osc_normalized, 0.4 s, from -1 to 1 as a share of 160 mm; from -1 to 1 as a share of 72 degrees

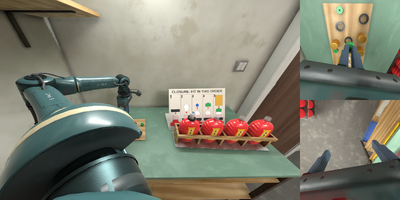R 377 -298 343, 0 0 -100, 0 100 0, 110. L 238 573 180, 0 1 -100, -70 -72 0, 8. Base. Head 56 32. Camera 79 74 588, 47 70 -54, 83 -56 0

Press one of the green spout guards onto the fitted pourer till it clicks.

[0.000, 0.000, 0.000, 0.000, 0.000, 0.000, -1.00, 0.403, -0.413, 0.153, 0.000, -0.001, 0.183, 0.88, 0.000, 0.000, 0.000, 0.000, 0.000]
